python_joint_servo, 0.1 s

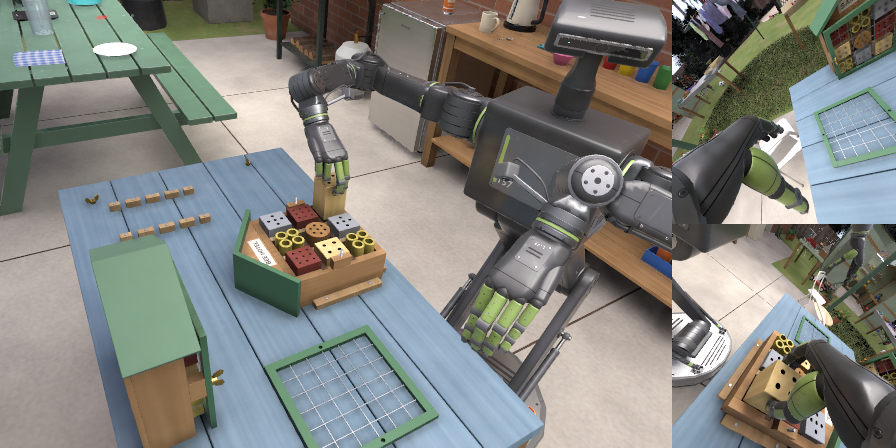R joints 101 94 -92 113 126 -79 -59, 326 -352 167, 0 2 -100, 22 98 2, 52, tips 17 14 125, 22 80 126, 4 80 126, -10 40 66, -22 39 60. L joints 107 45 -84 109 -105 87 -116, 501 161 267, 0 0 -100, -100 0 0, 96, tips 15 12 123, 21 -106 124, 4 -106 125, -13 -107 122, -28 -104 102. Torso joints 358. Base. Camera 1025 323 771, -59 -55 -60, -72 69 8
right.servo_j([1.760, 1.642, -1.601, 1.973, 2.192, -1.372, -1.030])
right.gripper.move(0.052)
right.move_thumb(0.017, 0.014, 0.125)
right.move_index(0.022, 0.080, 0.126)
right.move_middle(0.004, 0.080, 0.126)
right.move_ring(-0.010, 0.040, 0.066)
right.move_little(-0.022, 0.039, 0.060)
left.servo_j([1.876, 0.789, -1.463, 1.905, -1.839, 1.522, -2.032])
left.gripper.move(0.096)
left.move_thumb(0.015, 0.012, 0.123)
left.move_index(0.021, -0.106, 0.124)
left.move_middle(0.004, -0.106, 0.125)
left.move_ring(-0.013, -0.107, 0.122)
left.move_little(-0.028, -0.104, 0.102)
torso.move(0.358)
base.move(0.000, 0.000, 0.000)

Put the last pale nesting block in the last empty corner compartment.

right.servo_j([1.740, 1.651, -1.615, 1.981, 2.182, -1.345, -1.051])
right.gripper.move(0.037)
right.move_thumb(0.018, 0.023, 0.124)
right.move_index(0.022, 0.075, 0.125)
right.move_middle(0.004, 0.076, 0.125)
right.move_little(-0.021, 0.039, 0.060)
